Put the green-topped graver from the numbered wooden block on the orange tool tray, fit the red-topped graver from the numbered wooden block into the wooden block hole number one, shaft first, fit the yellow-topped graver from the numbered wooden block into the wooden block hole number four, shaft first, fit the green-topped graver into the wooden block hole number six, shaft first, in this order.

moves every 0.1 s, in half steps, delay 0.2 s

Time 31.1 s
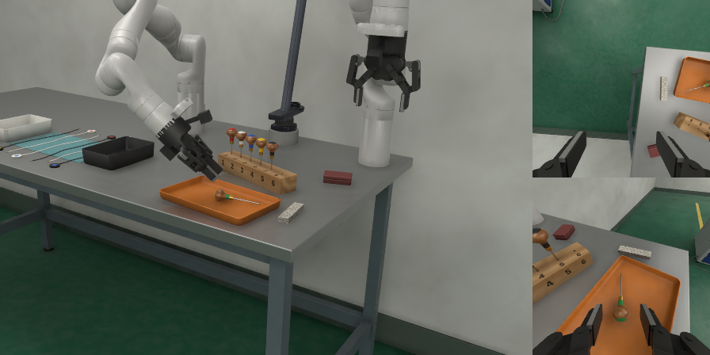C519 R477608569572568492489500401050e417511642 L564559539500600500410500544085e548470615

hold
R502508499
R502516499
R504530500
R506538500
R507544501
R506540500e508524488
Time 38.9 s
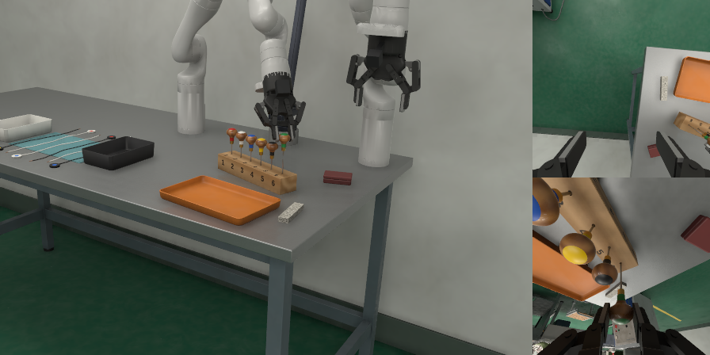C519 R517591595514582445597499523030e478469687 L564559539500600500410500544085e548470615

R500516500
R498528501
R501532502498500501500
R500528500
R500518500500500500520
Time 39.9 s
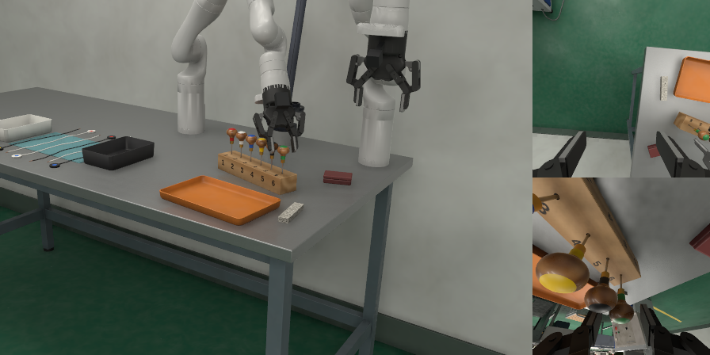C519 R517598595514582445597499523050e484472685 L564559539500600500410500544085e548470615

hold
hold
R498488501
R499472503
R500448504e473474524
R497432510500500500513
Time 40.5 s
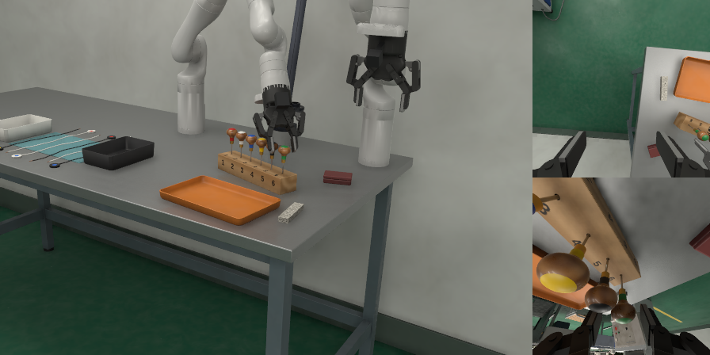C519 R517598595514582445597499523050e483472685 L564559539500600500410500544085e548470615

R496418517
R495414524500500500529
R492414529
R491420532501500502509
R493440526
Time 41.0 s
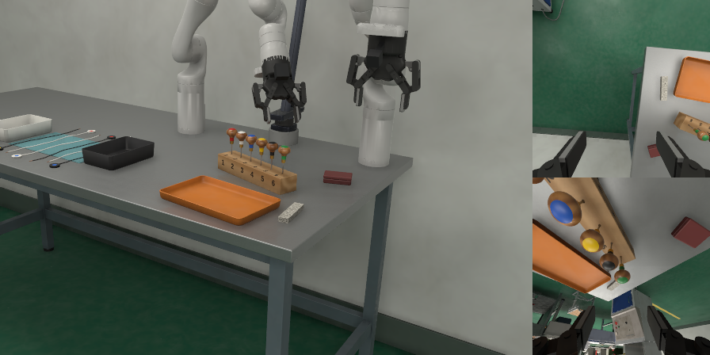C519 R516578599515582444597499523077e472463695 L564559539500600500410500544085e548470615

R496464517
R496484506
hold
hold
hold
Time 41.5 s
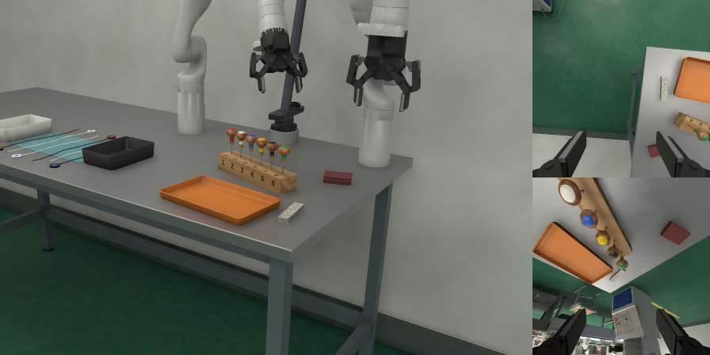C519 R515564605514582444597499523085e464457703 L564559539500600500410500544085e548470615

hold
hold
hold
hold
hold
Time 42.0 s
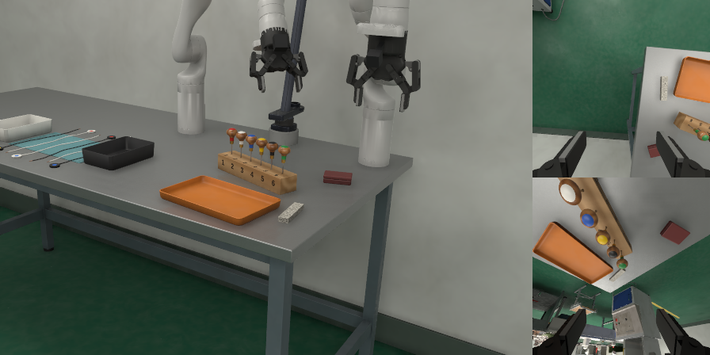C519 R515564604514582444597499523085e464457703 L564559539500600500410500544085e548470615

hold
hold
hold
hold
hold
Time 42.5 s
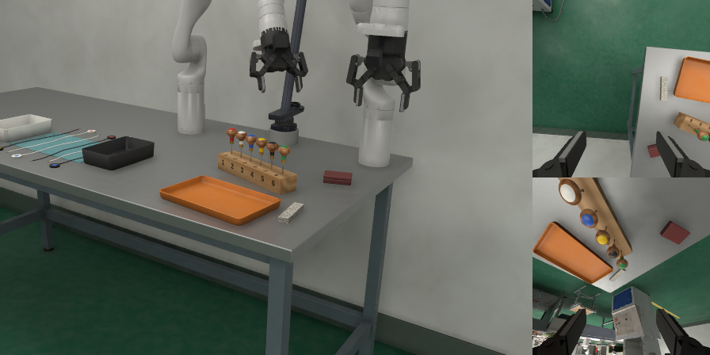C519 R515564604514582445597499523085e464457703 L564559539500600500410500544085e548470615

done
